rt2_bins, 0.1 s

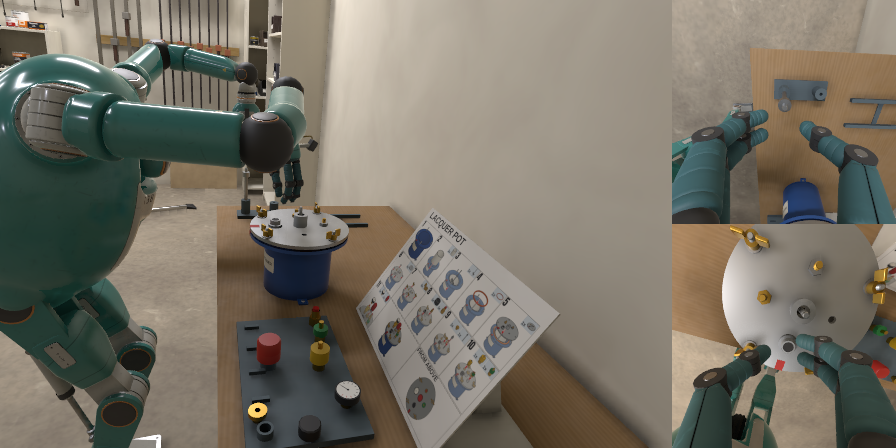R 453 -53 241, 1 0 -100, 35 -94 0, 28, tips 0 -23 145, 12 21 146, -12 22 147. L 395 423 249, 1 0 -100, 100 -1 1, 34, tips 0 26 145, 12 -25 147, -12 -25 146. Base. Camera 296 -1024 561, 27 89 -37, 96 -26 9

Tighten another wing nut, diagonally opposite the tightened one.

0 125 131 127 127 128 165 199 128 128 128 128 128 128 128 128 128 128 128 128 128 128 128 186 128 128 128 128 128 128 128 128 128 128 128 128
